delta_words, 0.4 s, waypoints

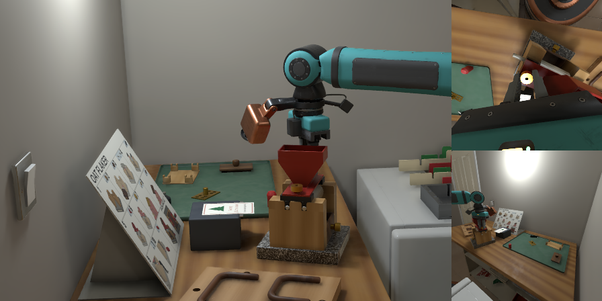R 161 452 1583, 0 100 0, 35 0 -94, 24. Base. Camera 616, -1 25 97, 100 5 0

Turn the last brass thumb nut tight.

R right 0 cw 17 close 8 B500500500
